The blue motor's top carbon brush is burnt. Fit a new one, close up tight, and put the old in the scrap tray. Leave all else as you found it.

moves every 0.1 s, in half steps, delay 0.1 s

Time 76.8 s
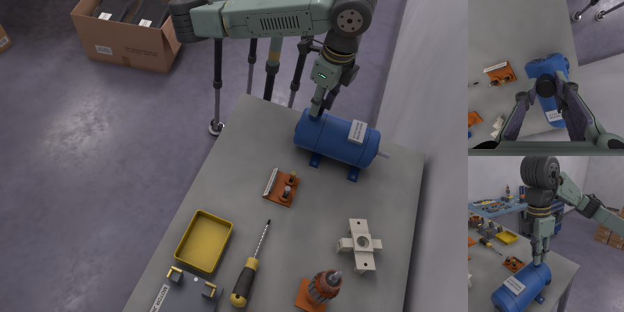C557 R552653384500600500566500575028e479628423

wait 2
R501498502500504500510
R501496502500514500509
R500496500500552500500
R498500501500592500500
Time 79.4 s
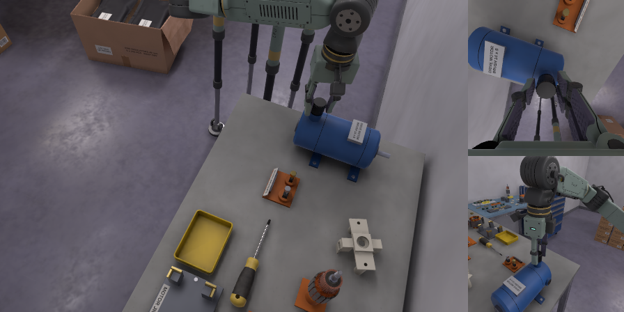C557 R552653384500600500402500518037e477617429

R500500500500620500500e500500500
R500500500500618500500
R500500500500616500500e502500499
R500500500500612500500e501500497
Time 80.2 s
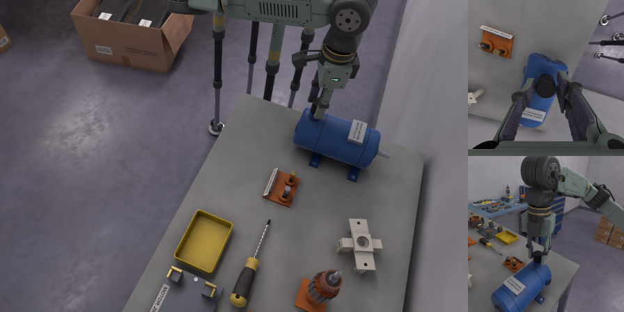C557 R552654384500600500512500599035e477615430

R500500500500450500500
R500500500500404500500
R500500500500384500500
R500500500500380500500e502534481
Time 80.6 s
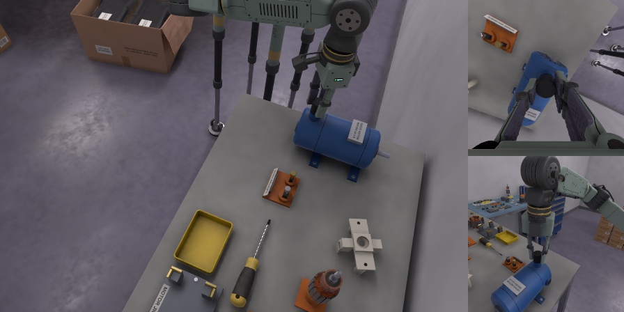C557 R552653384500600500482500598028e477617429

R500500500500378500500
R500500500500378500500
R500500500500378500500
R500500500500380500500
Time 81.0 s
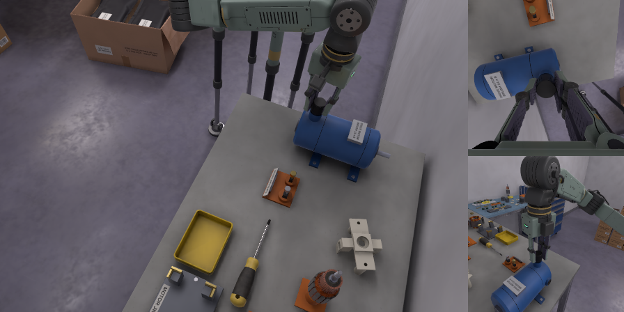C557 R552653384500600500413500549028e478623425

R500500500500378500500
R500500500500376500500e503506496
R500500500500380500500
R502500499500378500500e502502499
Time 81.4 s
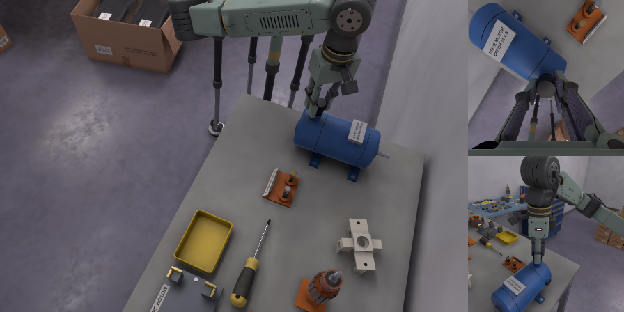C557 R552653384500600500407500464028e478627424

R502500499500380500500e499496503
R502500499500378500500
R502500499500378500500e500500500
R502500499500378500500e499494503
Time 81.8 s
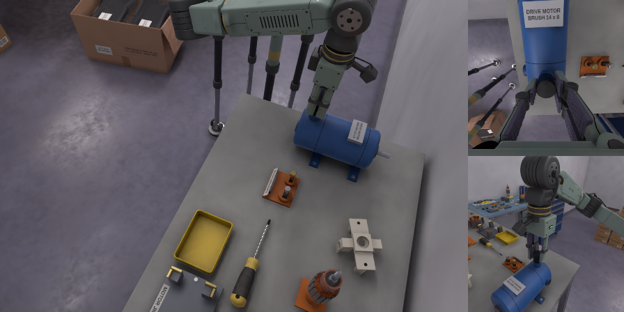C557 R552653384500600500468500405028e478627424

R502500499500380500500
R502500499500378500500e501498502
R502500499500378500500e499496503
R503500501500380500500
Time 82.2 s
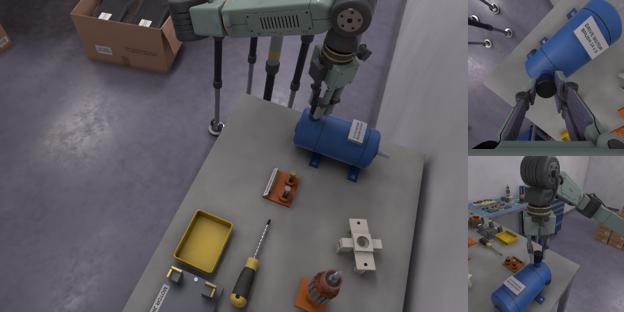C557 R552653384500600500553500415028e478627424

R503500501500378500500e500500500
R503500501500380500500e499496503
R501498502500378500500
R501498502500376500500e501496502
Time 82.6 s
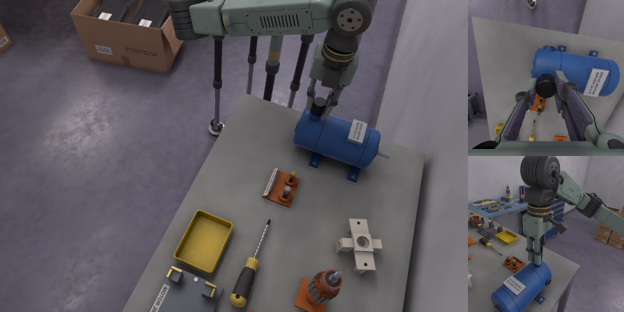C557 R552653384500600500599500485028e478626424

R501496502500380500500
R501496502500388500500
R501496502500428500500
hold
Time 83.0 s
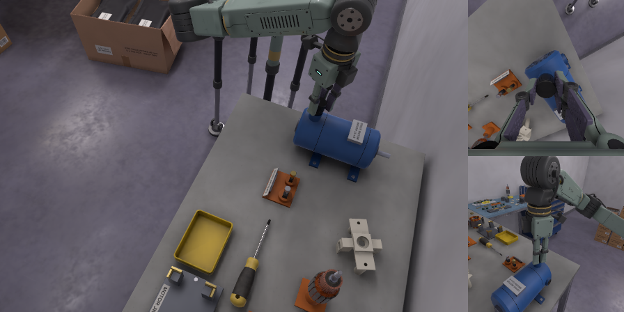C557 R552653384500600500575500566028e479628423

hold
R501496502500500500500
R500500500
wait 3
R500498500500502500510
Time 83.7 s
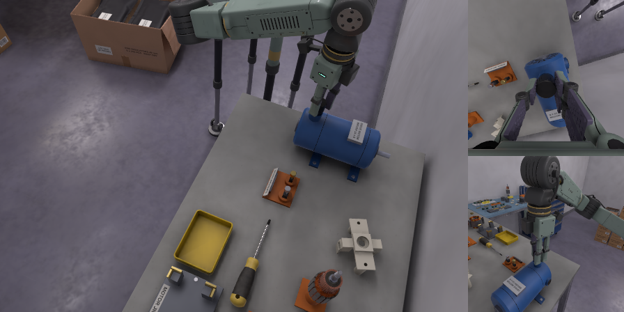C557 R552653384500600500566500575028e479628423

R500496500500512500509
R501498502500552500500
R500500500500594500500
R499500498500614500500
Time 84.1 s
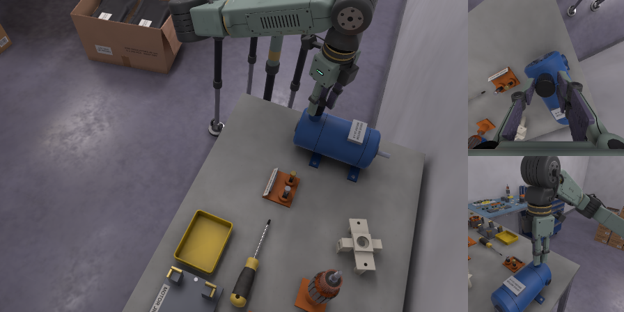C557 R552653384500600500577500564037e479627423

R500500500500618500500
R500502500500620500500
R500500500500622500500
R500500500500620500500
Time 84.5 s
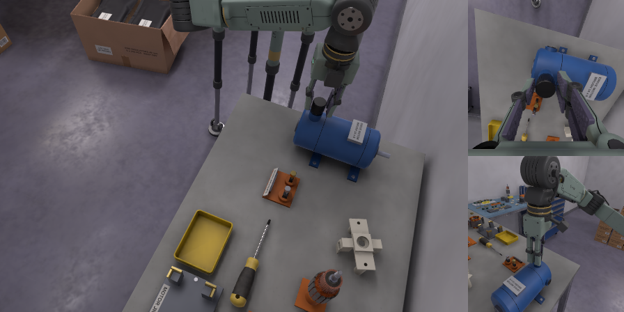C557 R552653384500600500596500474037e478623426

R498500501500620500500
R500500500499618498500
R500500500499614498500e497494504
R500500500500592500500
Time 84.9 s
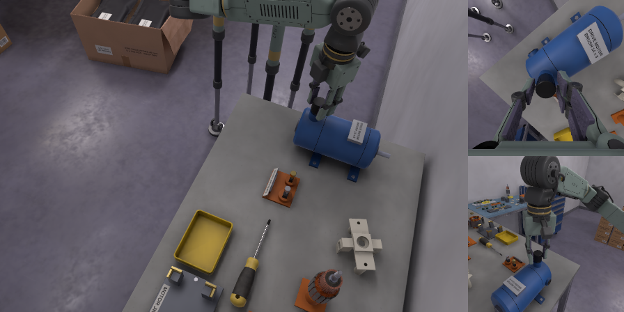C557 R552653384500600500543500410037e478618429

R500502500500566500463
R500500500500532500500
R501500502500502500500
R500500500500456500500
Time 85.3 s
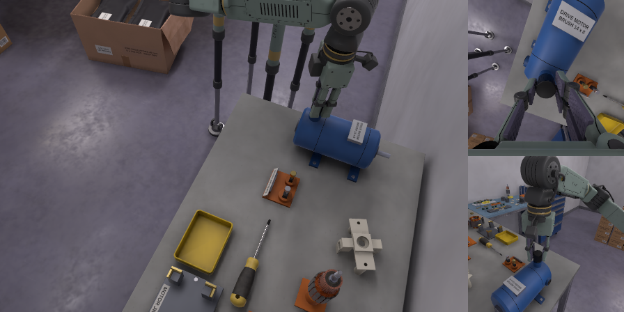C557 R552653384500600500504500400029e478617429

R500500500500414500500
R500500500500394500500
R500500500500392500500
R500500500500390500500
